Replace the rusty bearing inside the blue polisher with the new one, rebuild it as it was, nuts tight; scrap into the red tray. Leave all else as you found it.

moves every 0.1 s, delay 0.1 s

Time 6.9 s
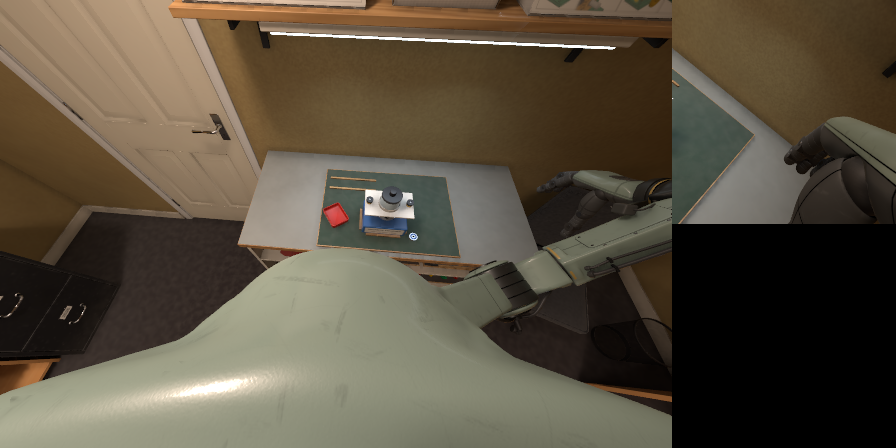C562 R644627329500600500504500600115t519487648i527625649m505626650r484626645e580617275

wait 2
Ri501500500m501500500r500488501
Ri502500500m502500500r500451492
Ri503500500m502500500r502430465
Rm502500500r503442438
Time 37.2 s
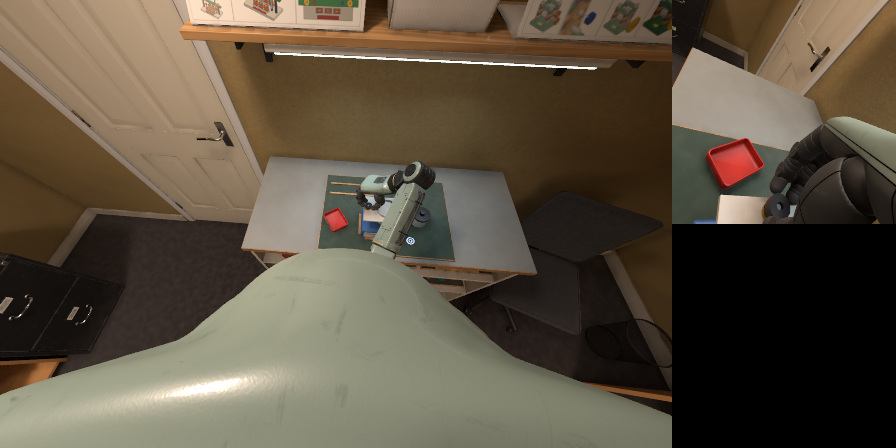C562 R531685371500600500427500569023t521535648i531577650m507577649r487551568e518656282

R499500499500542500500
R499501500500541500500t501501501
R499501500500539500500t500500501r500499503
R499500500501537499500t499499500i500501500m501501500r500499506
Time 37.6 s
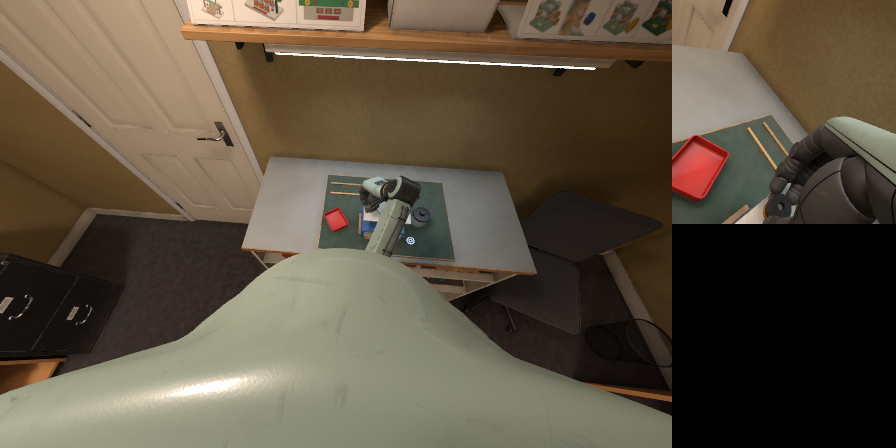C562 R531685371499600499480501598023t521535649i531576650m507577649r487550569e510661271

R499500500501536499500r500499506
R499500499500535500500r500499504
R500500500500534500500
R500500501500534499500r500500502
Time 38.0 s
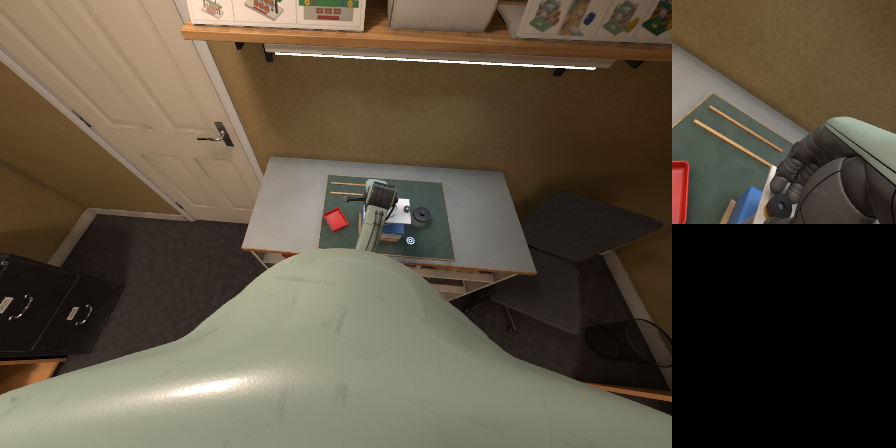C562 R531685371499600500533500594025t520534648i531577650m508578649r487549575e504663266

R499501500500535499500i500501500r500500503
R499501500500535499500r500500503
R500500500500536499500
R500499500499538500500r500500502
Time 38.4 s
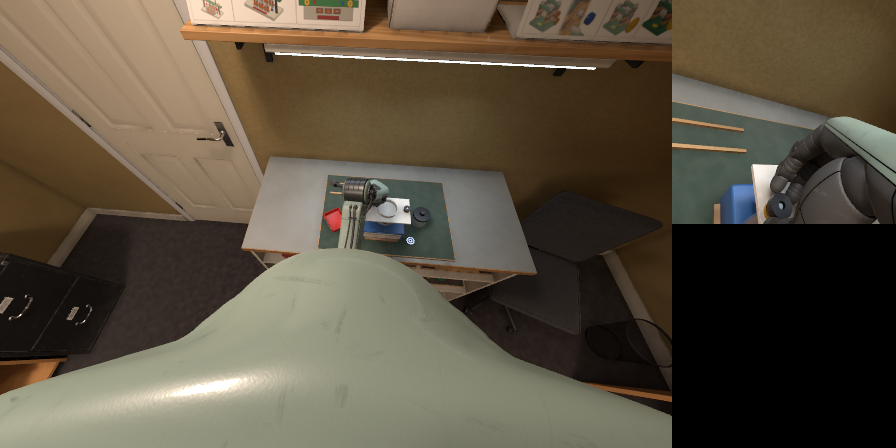C562 R531685371500600501577499564025t520534648i531578650m508578649r487549578e501662269

R499500501499538500500t499502500i500498500m500497500
R499500501499537500500t499504500i500496500m500496500
R500500500499520500500m500496500
R500500500499490499500t500503500i500496500m500501500
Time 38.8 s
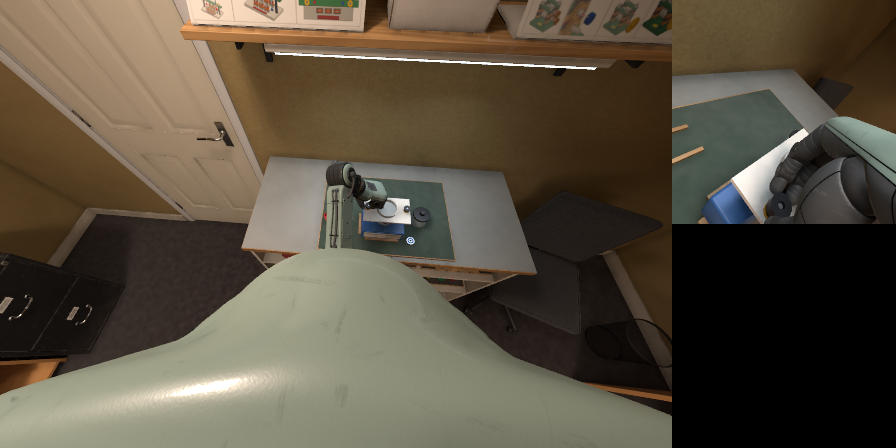C562 R530685371500600501598500522020t519537648i531575650m508576650r487549580e500659279

R500500499499469500500i499499499m500498499
R500500498500462500500t502512497i499495499m500494498r500500497
R500500499500462500500t502521493i498491497m500489496r500500496
R500500500500463500500t502523492i498488496m499489495
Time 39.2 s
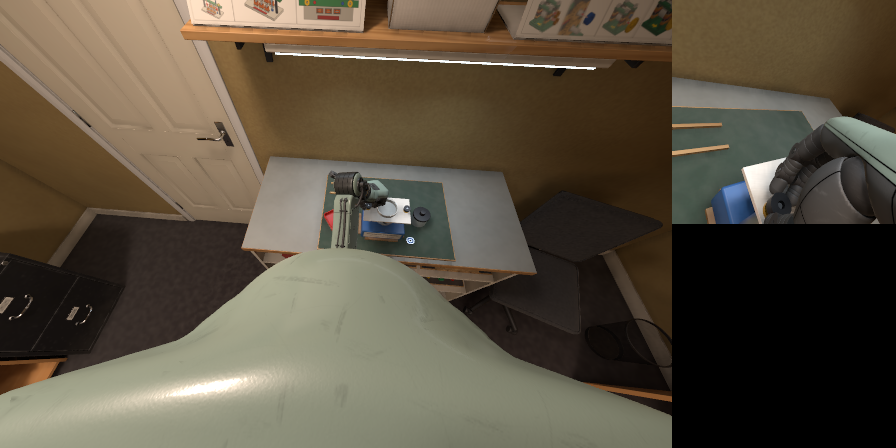C562 R530685371500600499574500567016t520539648i531575650m508575649r487549577e501662270

R500500501501464500500i498487496m499488495r500500497
R500499500501465500500t501522492r500500497
R501499500500466501500m500489496r500500497
R500500501500466501500r500500497
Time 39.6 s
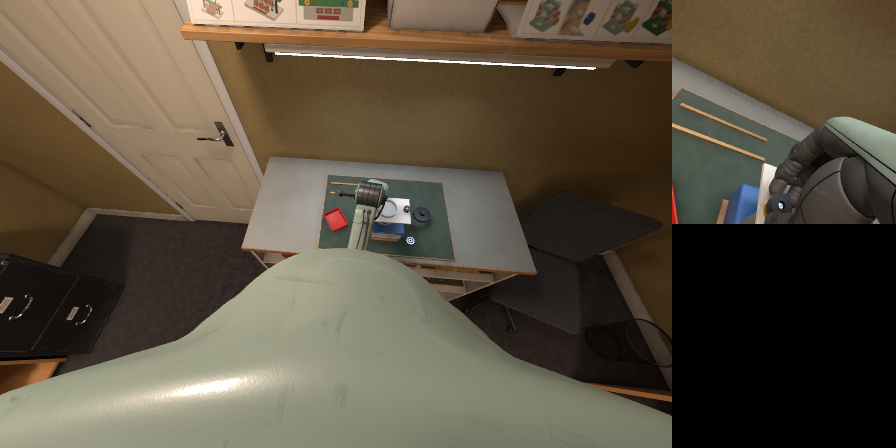C562 R531685371500600500529500596015t520539648i531574650m507574649r487549573e504663266

R500500501500466500500r500501497
R500499500500465500500
R500499500500464500500t501523492i498490496r500501497
R500500501500462500500
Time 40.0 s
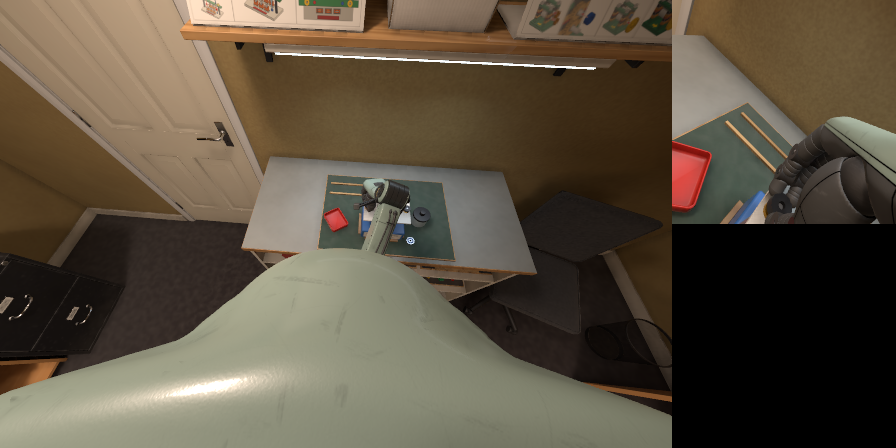C562 R531685371501600500476500597015t520539648i531573649m507574649r487550570e510661271

R500500501500460500500
R500499501499459501500t501520493i499491497m500491496r500501499
R500499501499459501500t500508498i500496499m500496499
R500500501499462500500t500499500i499500500m500501500r500500501
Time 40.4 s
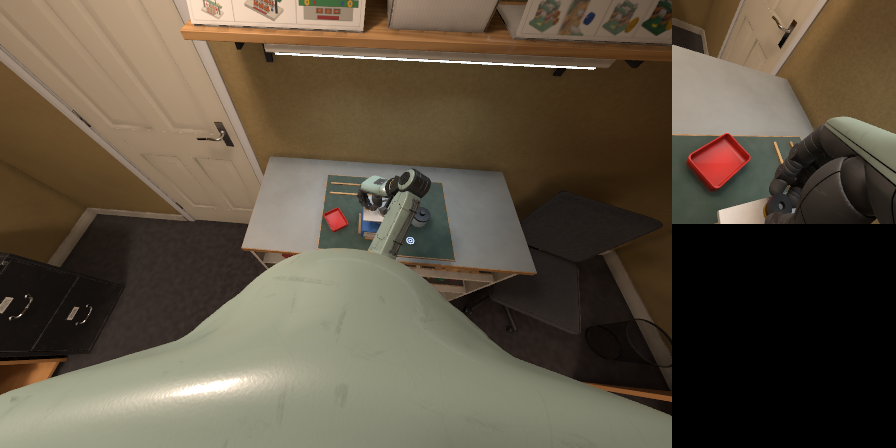C562 R531685371500600500425500566016t520538648i531573649m507574649r487551568e518656283

R499499500499488500500i499501500r500499501
R499500500499519500500t499500500m500501500
R499500499500536500500t499500500i500501500m500501500
R499500499500541500500t500499500i500502500m500502500
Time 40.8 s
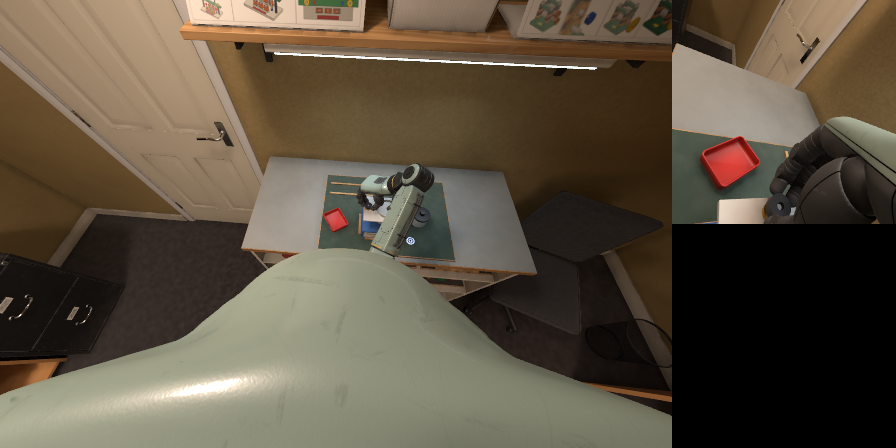C562 R531685371500600500434500575021t519535649i530575650m507575649r487550569e517657281

R499501500500542500500m500502500
R499501500500540500500t501500499
R500501500500538499500i500499500
R500500500501536499500i500499500
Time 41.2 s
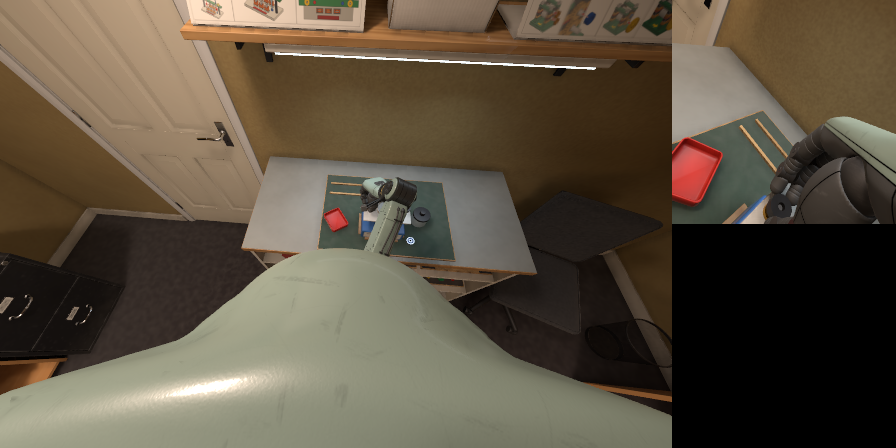C562 R531685371500600499489501599023t520535648i530577650m507577649r487550569e508661269

R499500499501535499500
R499500499500534500500
R499501500500534500500
R499501501499534499500
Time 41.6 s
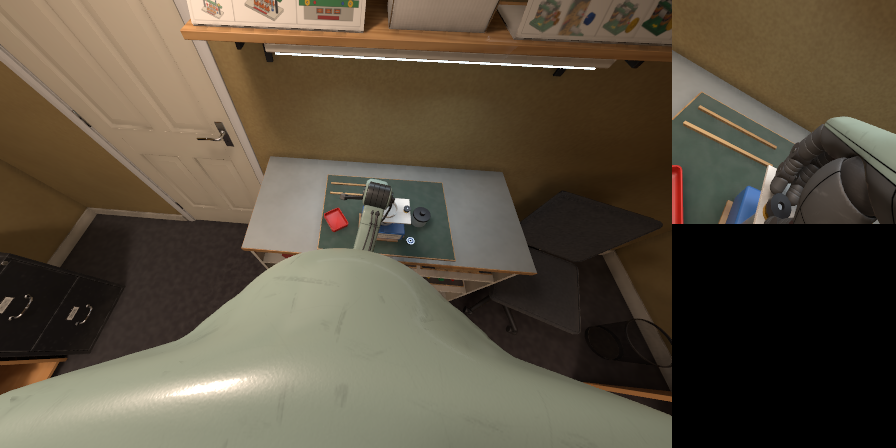C562 R531685371499600501541500591022t520535648i530576650m507577649r487550569e504663265

R499501500499534499500
R500500500500535500500
R500500501500537500500
R499500500499538500500t500499501i500501500m501499500r500498511
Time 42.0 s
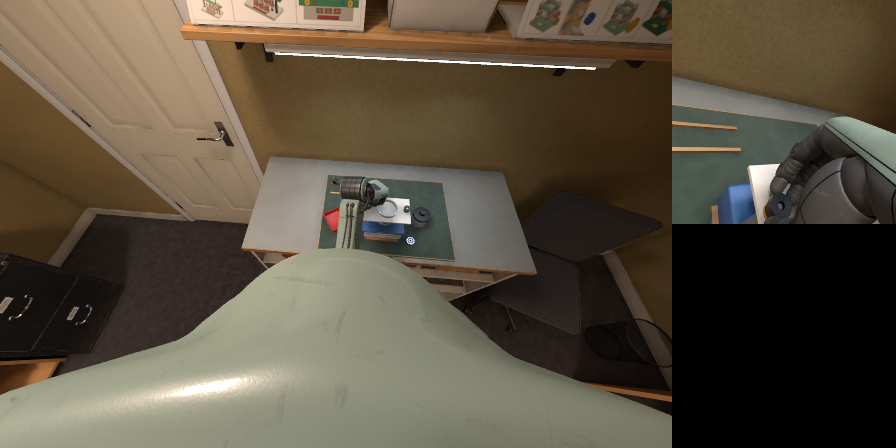C562 R531685371500600501582500557022t520535648i530576650m507577650r487550569e501661271

R499500500499538500500t500502501m501496500
R500500501499533499500
R499500501499519499500t500505500i500501500m500501500r500501502
R499500500t500501499m500499499
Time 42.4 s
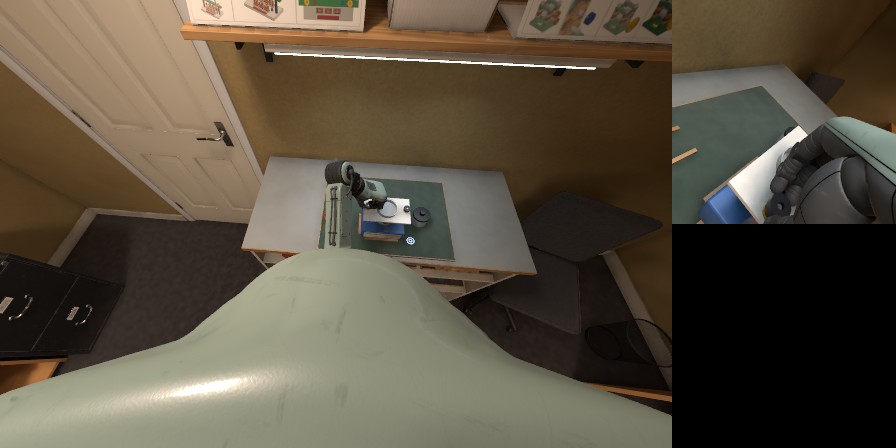C562 R531685371501600500599499515021t519536649i530577650m508576650r487548580e499658281

Rt501510497i500496499m500494498r500501498
R500500500500500501500t502518495i499491498m499488496r500500496
Rt502523492i499488496m499486494
Rt502519494i499492498m499489496r500500496
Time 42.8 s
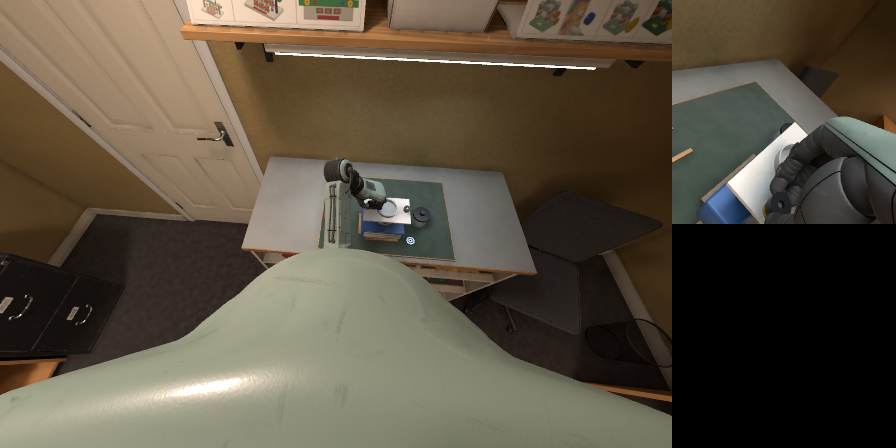C562 R530685371500600500599500514016t520539648i531575649m508574649r487549576e499658282

R500500500500496500500t501515496i499494499m500491497r500500497
R500499500500483500500t501516495r500500497
R500500500500470500500t501515495i499494498r500501497
R500500500500463500500r500501497
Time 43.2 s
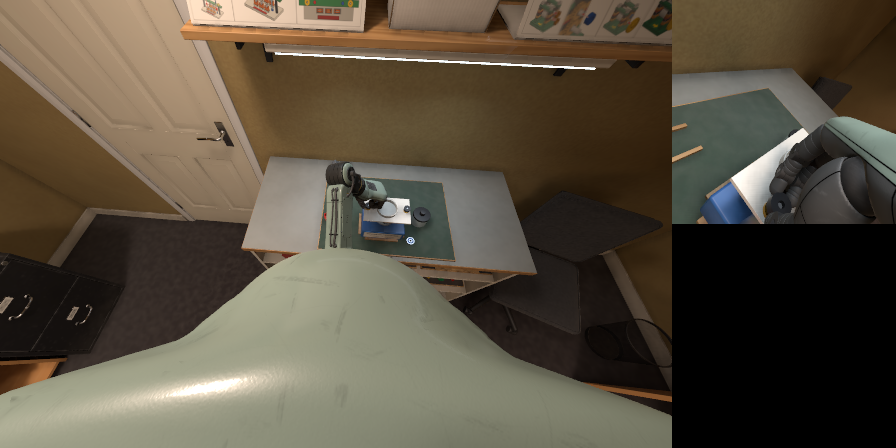C562 R530685371500600500593500538016t520539648i530575650m508574650r487549572e500660276

R500500500500461500500t502519493i499492497m500490495r500501497
R500500500501463500500t502522493i499491497m500488495r500501497
R500500500501465500500t502523492
R500500500500465500500i498491497r500501498
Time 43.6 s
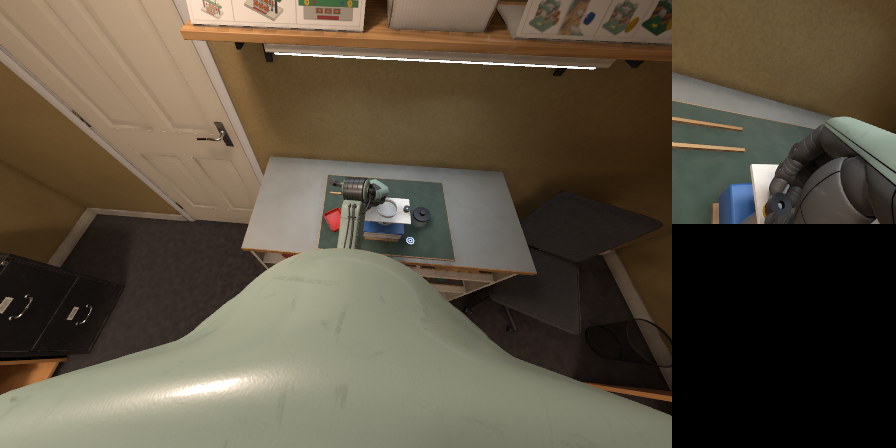C562 R530685371500600500558500582016t520539648i531574649m508574650r487550569e502662267

R500500501500466500500r500501499
R500500501500466501500
R500500501500466501500
R500500501500466500500
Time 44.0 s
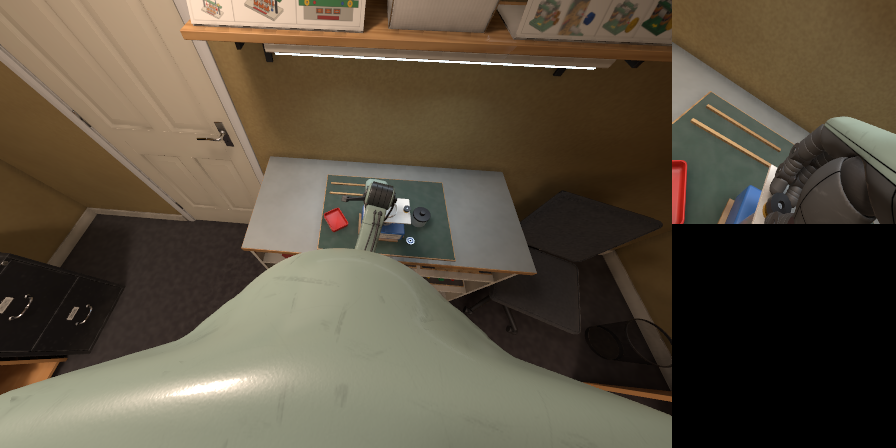C562 R531685371500600500509500600016t520539648i530574649m508574650r487551568e506662267

R499499501500464500500
R499500501500463500500
R499500501500461501500
R499500500499459501500
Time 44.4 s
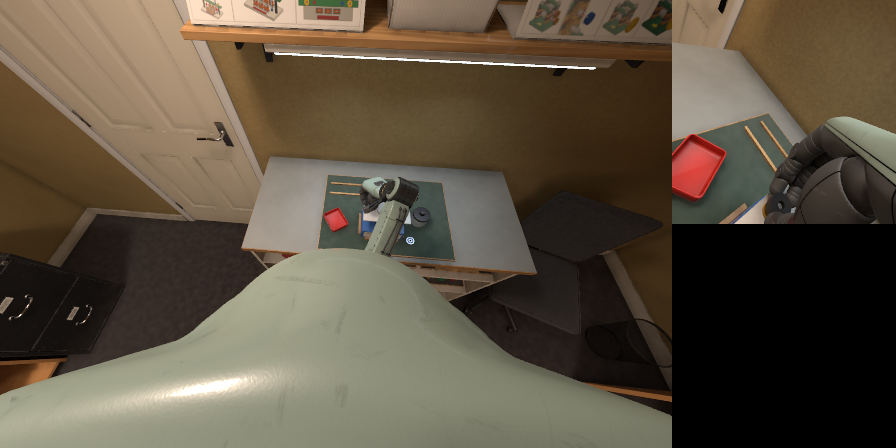C562 R531685371501600501454500589016t520539648i530574649m508574650r487551568e513659275

R499500501499458500500t501513496i499495498m500494497
R499500501499459500500t500501500i500499500m500499500
R499499500499476500500t500499500i500501500m500501500
R499499500499507501500
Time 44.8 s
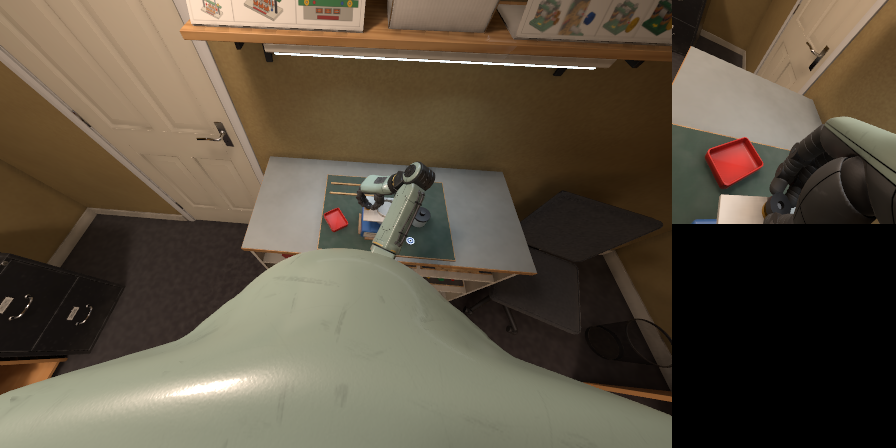C562 R531685371500600501416500554019t521537649i531575649m508574650r487551568e520654287

R499500499499531500500i500501500m500501500
R499500498500540500500t499500499i500501500m500502500
R498500499500542500500i500502500
R499501500500541500500
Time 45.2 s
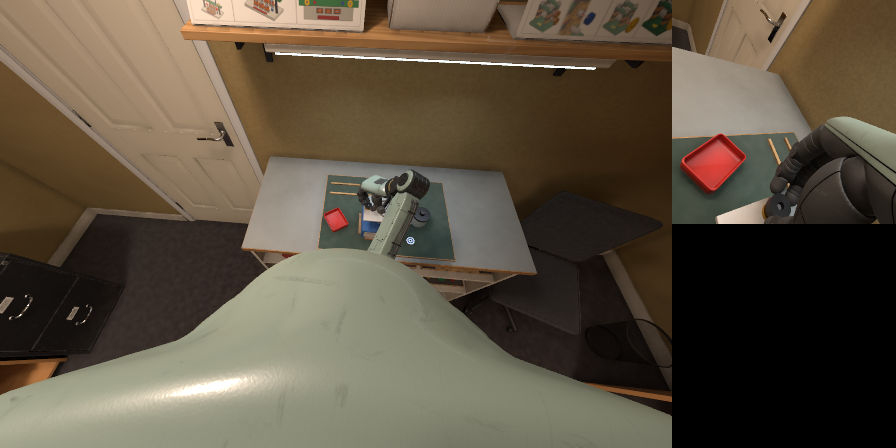C562 R531685371500600500455500589022t519535648i531577649m508576650r487551568e513659276

R500501500500539500500i499500500
R499501500500537499500i500498500
R499500500500536499500
R499500499501535499500
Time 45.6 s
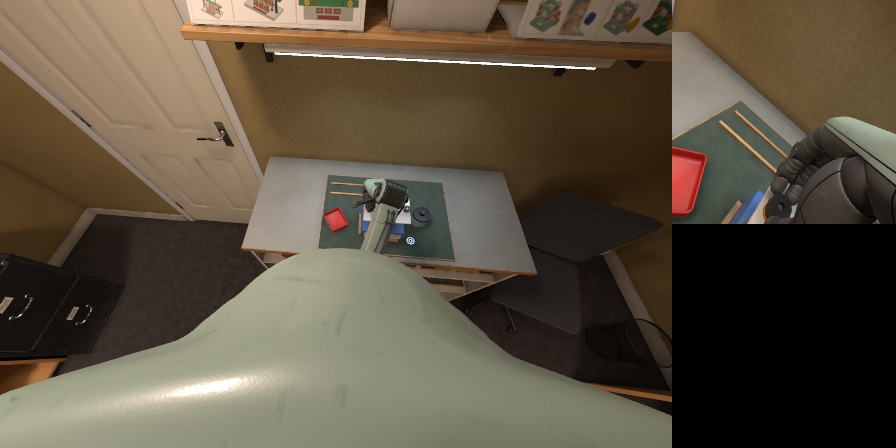C562 R531685371499600499510501599022t519535648i530576649m508577650r487551568e506662267

R499500500501534499500i500499500
R500500500500534499500
R500501500499535500500
R499501500500535500500
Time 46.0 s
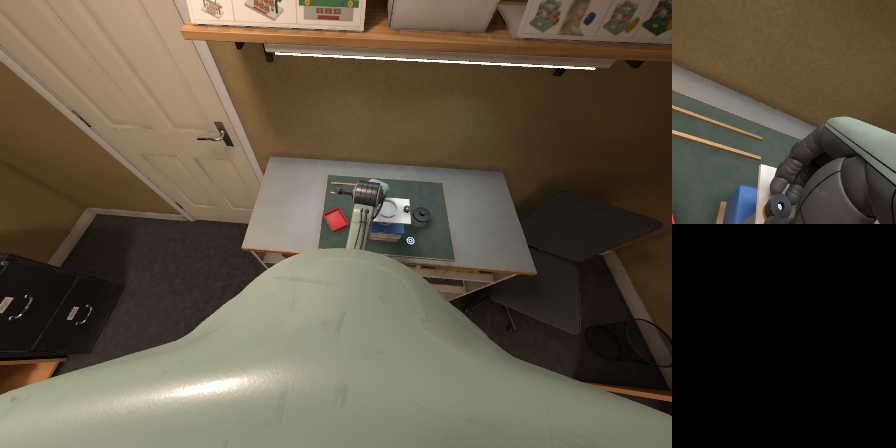C562 R531685371499600500559500581022t520535648i531576649m508577650r487551568e502662267

R499500500500536499500
R500500500499538499500t500498501i500502501r500498506
R500500500499538500500t500501501m500496500r500497512
R500500501500536500500t500503501m500495500
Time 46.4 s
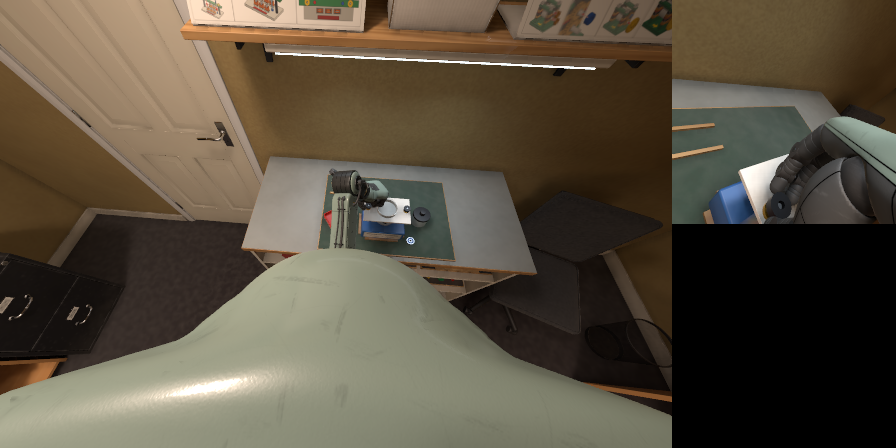C562 R531685371500600501593500536023t519534648i531577650m508576650r487549574e500660276

R500500501499514500500t500505500m500500499
R499500500499484500500t500501500i500498500m500498499
R499500499500467500500t501510497i499494498m500493497r500500499
R500499498500462500500t502519494i499490497m499488496r500500496
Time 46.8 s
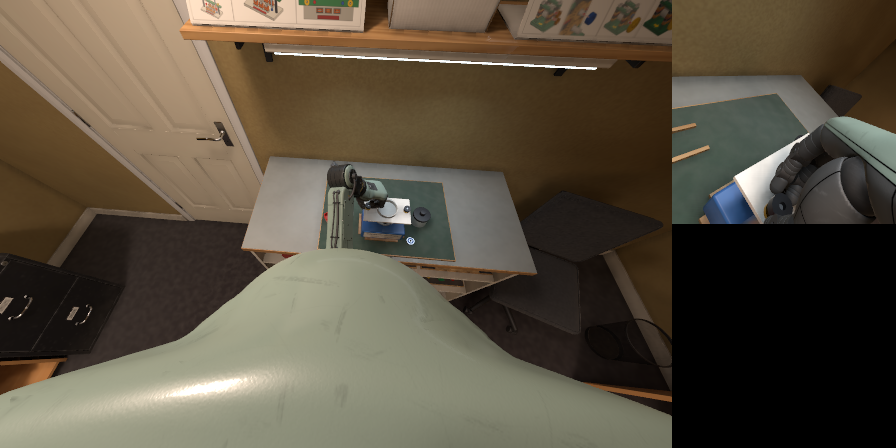C562 R530685371500600500589500545019t520537649i530576650m508575650r487548579e500661274

R501499499500461500500t501524491i499488496m499486494
R501499500500463500500t500523492r500500496
R500499500501465500500m500487495r500500497
R500499500501465501500t499523492r500500497
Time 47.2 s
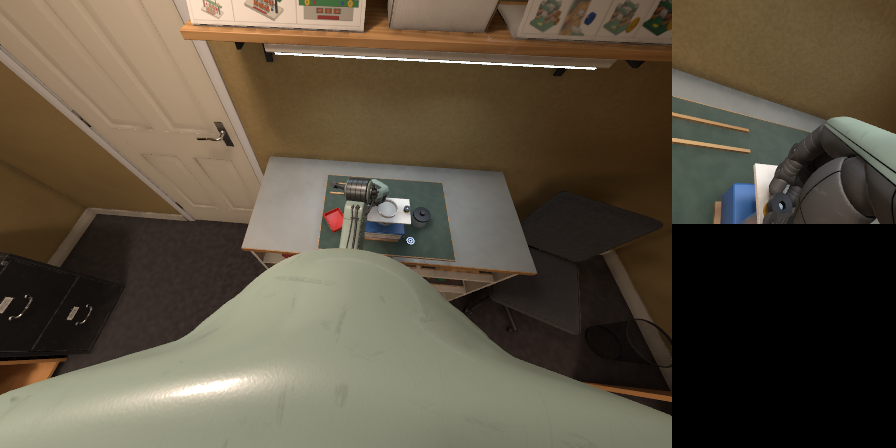C562 R531685371501600499551500586016t521538648i531573649m508574650r487548574e503663266

R501499500501465501500r500501497
R501499500501466500500
R500499500500466500500i498491497r500501497
R500499500500465501500
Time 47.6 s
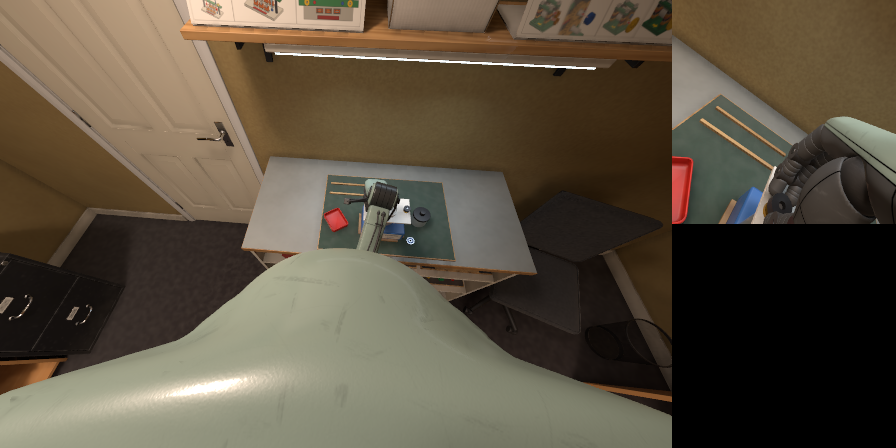C562 R531685371501600500501500600016t520538648i531573649m509575650r487550571e507662267

R501499500500464501500r500501497
R501499501500462500500
R500499501500460500500
R500499501499458500500t500518494i499493498m499490496r500501499
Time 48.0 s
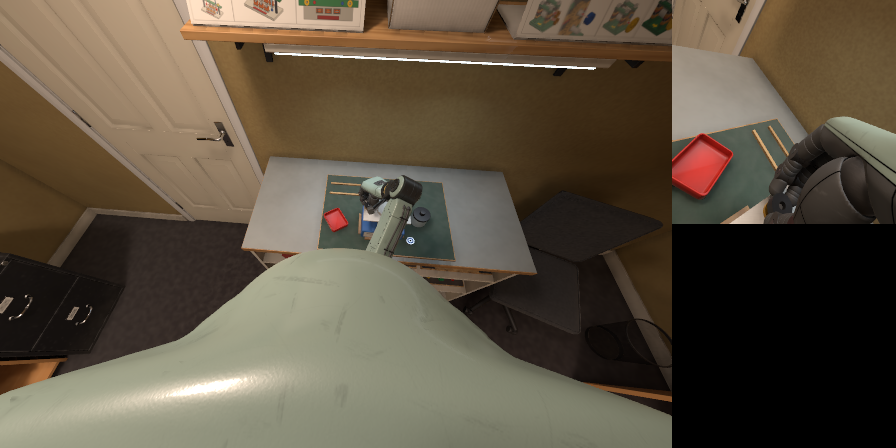C562 R531685371501600501446500584016t520538648i531573649m509575650r487550568e514659277

R500499501499459500500t500506499i500498500m500497499r500500501
R500499501499464501500t500499500i500501500m500501500
R500499501499478501500r500499501
R500499500500492500500i500501500m500501500
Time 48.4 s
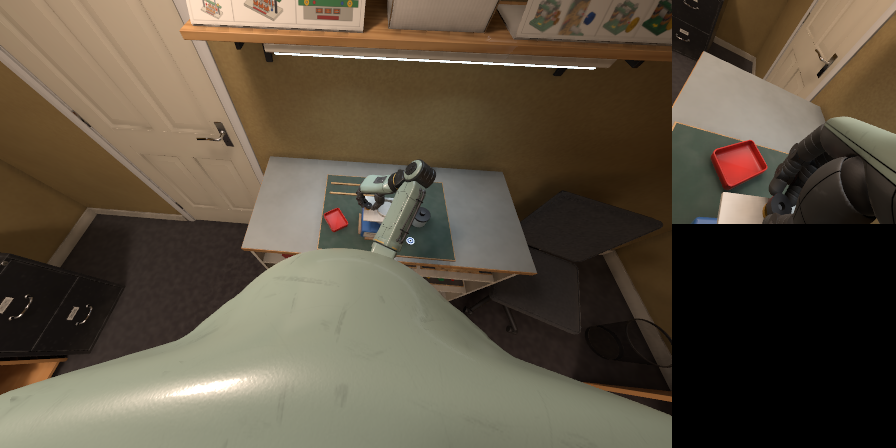C562 R531685371500600500412500548020t521536649i531575650m508576650r487550569e521653288

Rt499500500i500501500m500501500
Rt499499500i500502500m500502500
R500500500499503500500
R500501501499517500500t499499499i500501500
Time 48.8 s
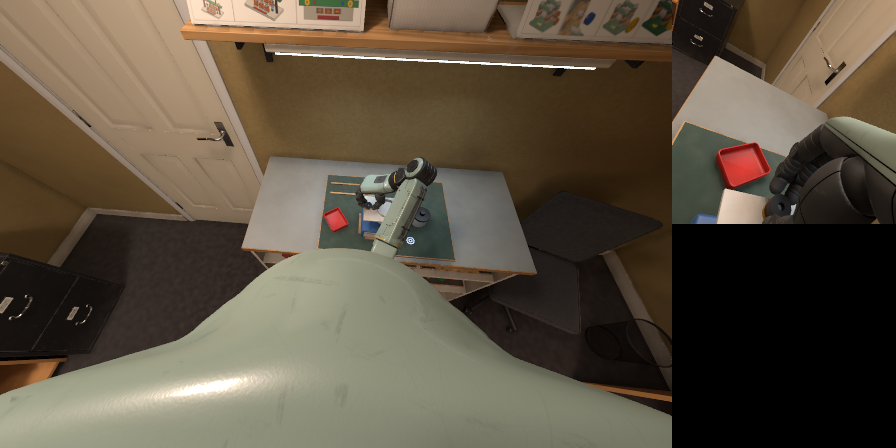C562 R531685371500600500412500548023t521535649i531577650m508577650r487550569e521653289

R499501500500531500500i500499500
R499500498500539500500
R499500498500542500500t500501500
R499500499500541500500t500500501i500501500m500501500r500499504
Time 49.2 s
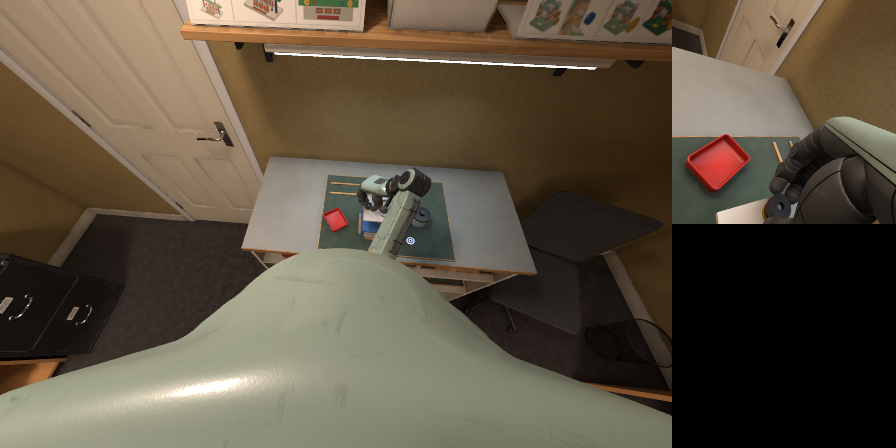C562 R531685371500600499450500587024t520534648i531576650m508578650r487550569e514659277

R499500500501539499500
R500501501501538499500
R500501500500536500500i500501500r500500504
R499500499500535500500r500499505
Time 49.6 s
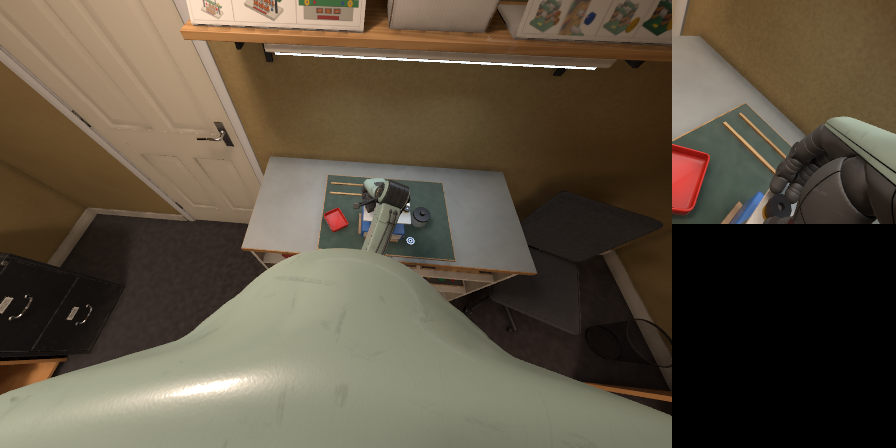C562 R531685371499600500505500600025t520534649i531577650m508579650r487549573e507662267

R499500500500534499500t499500500r500499505
R499500500500534499500r500500503
R500500500500534499500r500500502
R500500501500534499500
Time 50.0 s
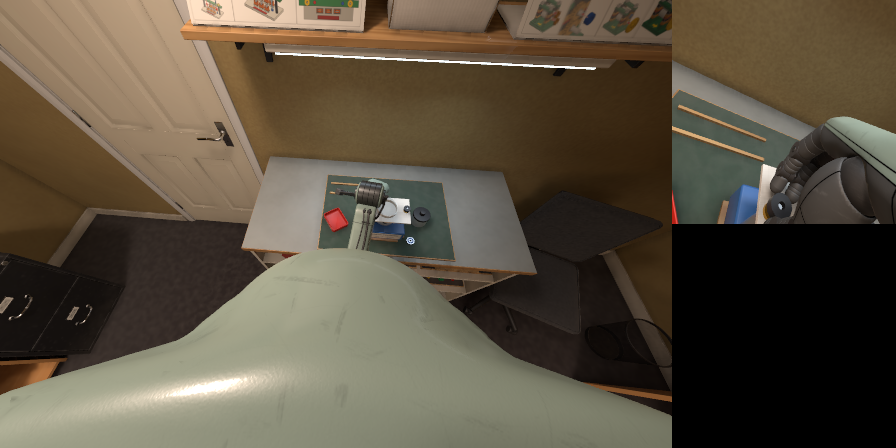C562 R531685371500600500555500584025t519534649i531578650m508579650r487548579e503663266

R499500501500535500500r500500501
R499501500499537500500
R500501500499538500500t500504500i500498501m500496500
R500500501499538499500t500506500i500496501m500494500
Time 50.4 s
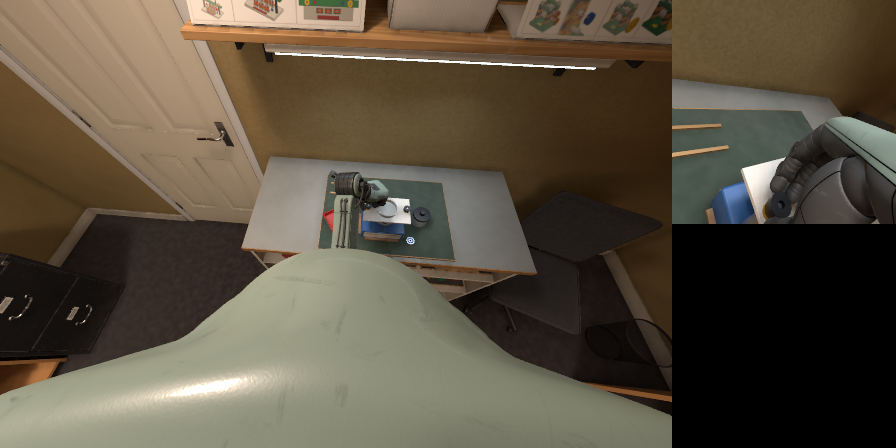C562 R531685371500600501591500542024t519535649i531577650m508578650r487548579e500661275

R499499501499526499500t500506500i500495500m500494500
R499499501499496500500t501505499i499498499m500498499
R500500500499472500500t503514495i499495497m499493496r500500498
R500500499500463500500t504522492i498491496m499489494r500500496
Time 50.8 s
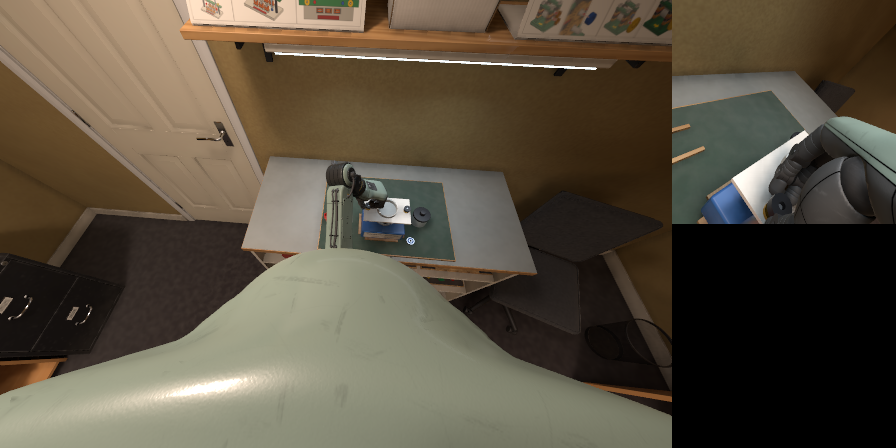C562 R530685371500600500591500540019t519537649i531575650m508575650r487548579e500660275

R500500499500462500500t503526491i498488497m499489495
R501499500500463500500i498487496r500500496
R500499501501464500500t500524492r500500497
R500499500501465501500r500500497
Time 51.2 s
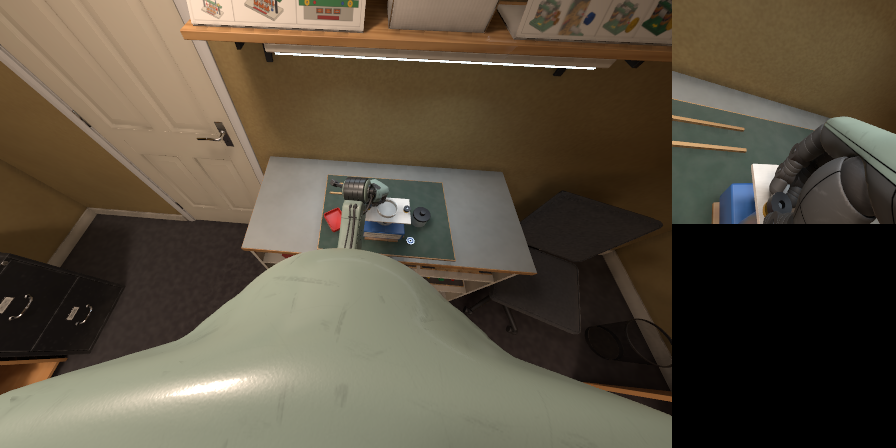C562 R531685371501600500555500583017t520538649i531575650m507574649r487548574e502662266

R500499500500466501500r500501497
R500499501500466500500
R500499501500466500500t501524491r500501497
R500499500500465500500
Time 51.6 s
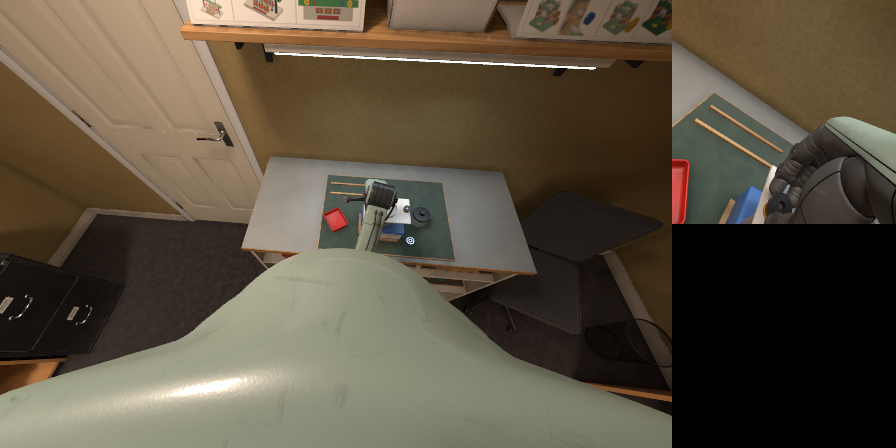C562 R531685371500600500507500600017t520538649i531575650m507574649r487550571e506662267

R500499501500464500500r500501497
R500499501500463500500
R500500500499461501500
R500500501499459501500r500501499
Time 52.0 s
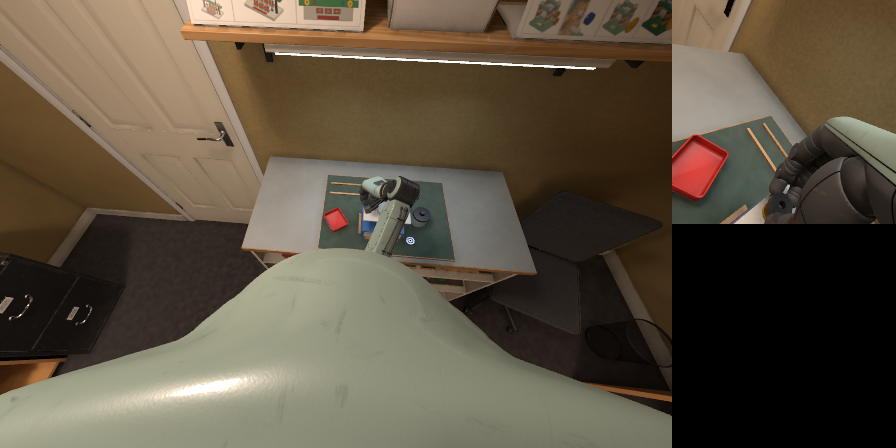C562 R531685371501600501452500588017t519538648i531575650m507574649r487550568e513659276

R500501501499458500500
R500501501499460500500
R500499501499471501500
R499497500
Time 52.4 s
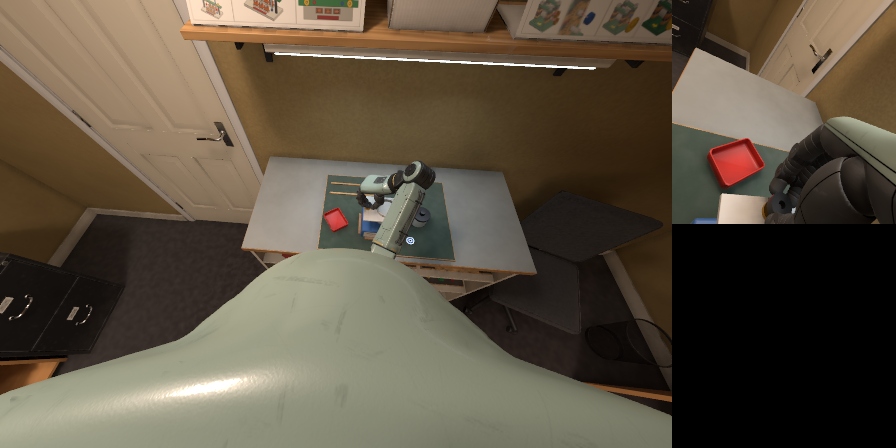C562 R531685371500600501413500549017t519538648i531575650m507574649r487551567e521653288

R499497500499497500500
hold
hold
R499501500
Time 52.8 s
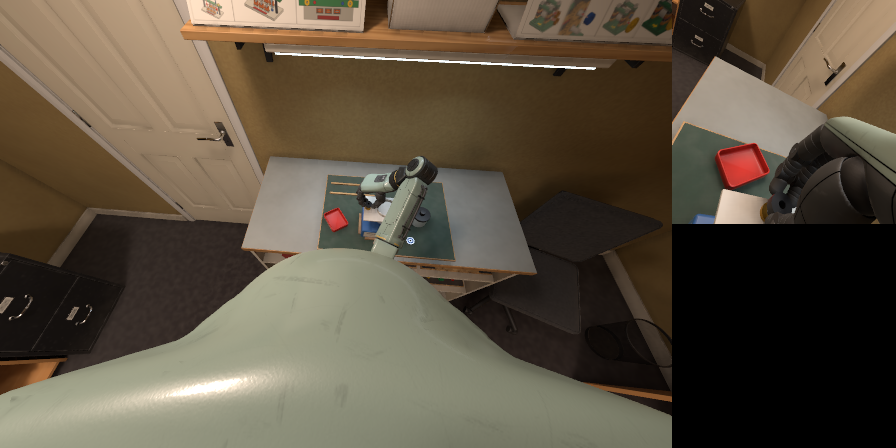C562 R531684371500600501411500546017t519538648i531575650m507574649r487551567e522652290

Rt500524492
hold
R499499500
R499495500
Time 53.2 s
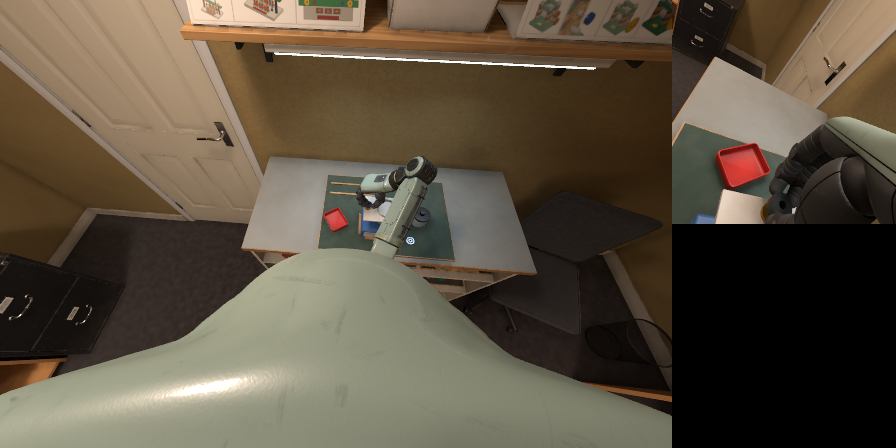C562 R531684371500600500411500546017t518538648i531574650m507574649r487551567e522652290

R500491500
R500488500
R500486500500502500500
R500479498500507500500
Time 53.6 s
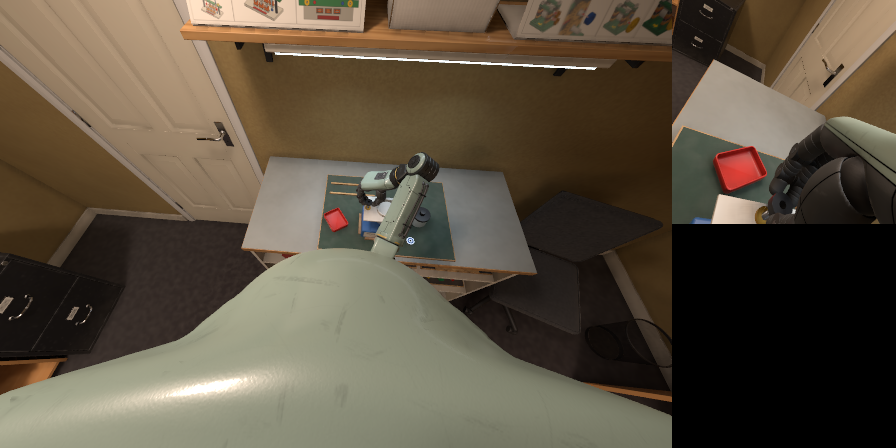C562 R531679371500600500412500547017t518538648i531574650m507574649r487551567e522652290

R501473495500513500500
R502472487500517500500
R503475479499518500500
R504485472499518500500
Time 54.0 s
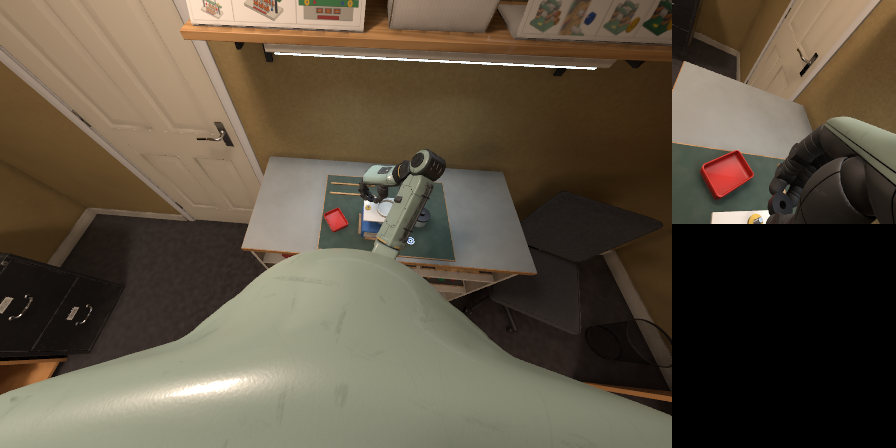C562 R532667366501600500425500567017t518538648i531574649m507574649r487551567e521654286

R502495467500518500500
R493500468500518500500
R482502474500517500500
R472503484499517500500
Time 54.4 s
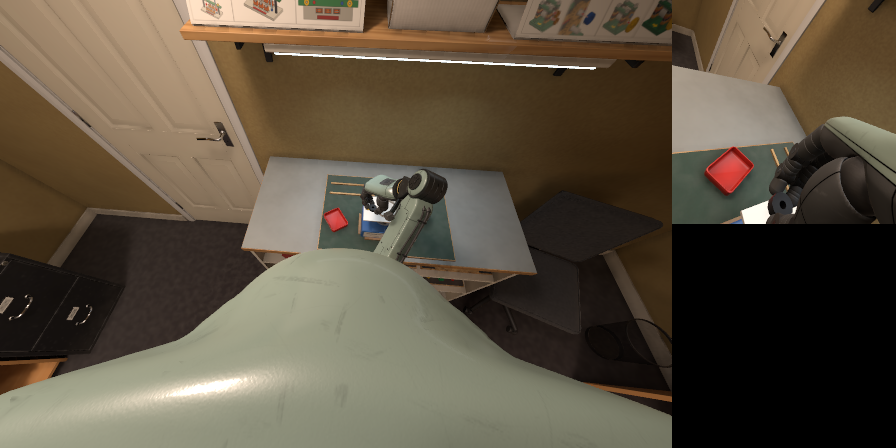C562 R529666353500600501446500584017t518538648i531574649m507574649r487551567e513660271

R466505492499517501500
R468513497500517500500
R474521499500518500500
R480527499500518500500
